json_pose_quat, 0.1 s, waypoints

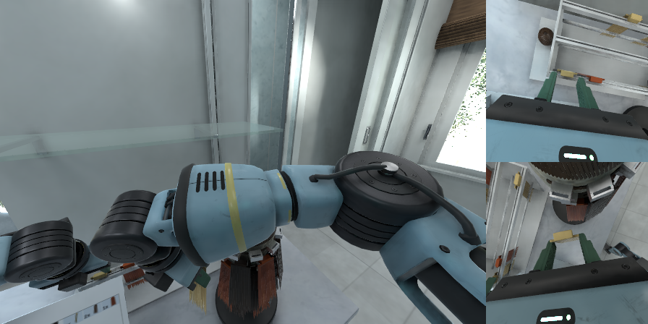R 464 78 252, 32 -23 -92, -56 -83 1, 45. L 537 355 186, 46 21 -87, 40 -92 -1, 39. Base. Camera 212 -7 597, 94 -7 -34, -7 -100 0
{"right": {"position": [0.464, 0.078, 0.252], "rotation": [0.062, 0.937, -0.286, 0.190], "gripper": 0.045}, "left": {"position": [0.537, 0.355, 0.186], "rotation": [0.057, -0.946, -0.196, -0.253], "gripper": 0.039}, "base": [0.000, 0.000, 0.000]}

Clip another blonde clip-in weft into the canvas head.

{"right": {"position": [0.472, 0.075, 0.249], "rotation": [0.078, 0.904, -0.377, 0.185], "gripper": 0.034}, "left": {"rotation": [0.056, -0.946, -0.195, -0.254]}}
